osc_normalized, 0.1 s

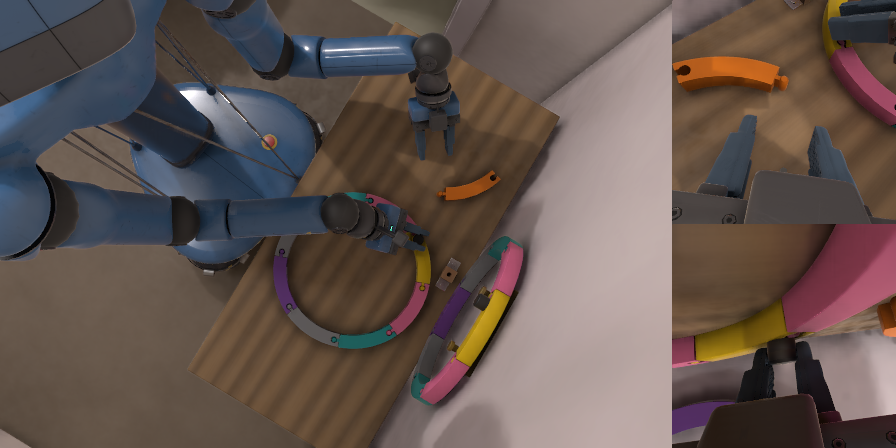R 574 130 47, 73 30 -62, -37 93 1, 22. L 484 297 83, 52 -47 -71, -67 -74 0, 47. Base. Camera 461 -7 1462, -3 4 -100, 79 61 0

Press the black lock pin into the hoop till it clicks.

[0.000, 0.000, 0.000, 0.000, 0.000, 0.000, -0.01, 0.000, 0.000, 0.000, 0.000, 0.000, 0.000, -0.01, 0.000, 0.000, 0.000]
